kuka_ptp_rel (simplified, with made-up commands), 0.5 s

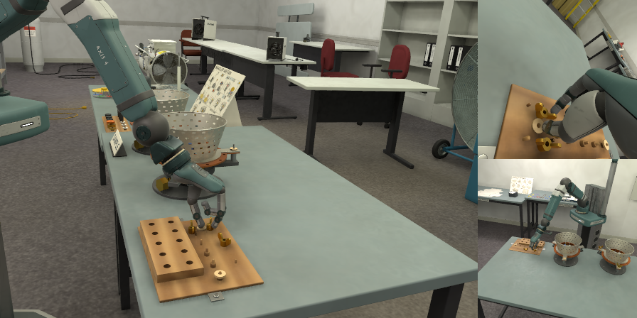R joints -12 49 101 -11 -9, 662 135 23, 9 -7 -99, 95 32 7, 5, tips 15 32 124, 15 61 125, 6 44 74. Torso joints 640. Base. Camera 1071 -599 459, -40 86 -32, 90 44 5

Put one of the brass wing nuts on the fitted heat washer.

PTP_REL {A1 0.14, A2 0.43, A3 -0.97, A4 0.54, A5 -0.11}
GRIP(0.2)
SET_thumb({thumb_x 0.5, thumb_y 4.6, thumb_z 0.1})
SET_index({index_x 0.4, index_y -4.3, index_z 0.2})
